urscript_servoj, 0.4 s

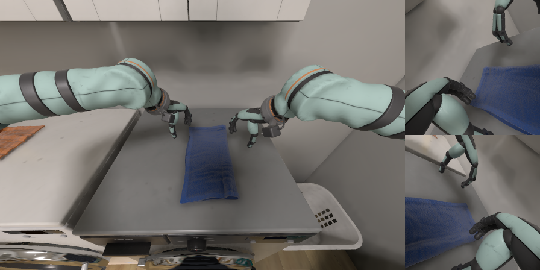R joints 102 73 -62 118 102 -76 63, 543 -115 201, 3 4 -100, 84 54 5, 58, tips 13 4 104, 18 74 105, 3 74 105. L joints 115 63 -78 107 100 -70 65, 582 67 203, 3 -4 -100, -86 51 -5, 58, tips 13 -4 105, 18 -74 105, 3 -75 105. Torso joints 122. Base. Head 0 24. Camera 244 0 471, 75 0 -66, 0 -100 0
servoj([1.7718, 1.2679, -1.0873, 2.0550, 1.7744, -1.3322, 1.0999]) # right
rq_move(72) # right
set_thumb([0.013, 0.004, 0.104]) # right
set_index([0.018, 0.074, 0.105]) # right
set_middle([0.003, 0.074, 0.105]) # right
servoj([2.0104, 1.1019, -1.3691, 1.8609, 1.7425, -1.2154, 1.1366]) # left
rq_move(73) # left
set_thumb([0.013, -0.004, 0.105]) # left
set_index([0.018, -0.074, 0.105]) # left
set_middle([0.003, -0.075, 0.105]) # left
set_torso([0.122])
set_base([0.000, 0.000, 0.0000])
set_head([-0.0001, 0.4180])

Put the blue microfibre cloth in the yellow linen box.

servoj([1.7254, 1.2245, -1.1196, 2.0493, 1.6354, -1.2865, 1.3653]) # right
rq_move(63) # right
set_thumb([0.013, 0.002, 0.104]) # right
set_index([0.018, 0.075, 0.105]) # right
set_middle([0.003, 0.076, 0.105]) # right
servoj([1.9687, 1.1101, -1.3971, 1.9510, 1.5909, -1.1770, 1.4765]) # left
rq_move(61) # left
set_thumb([0.013, -0.002, 0.105]) # left
set_index([0.018, -0.076, 0.105]) # left
set_base([0.000, 0.000, -0.0002])
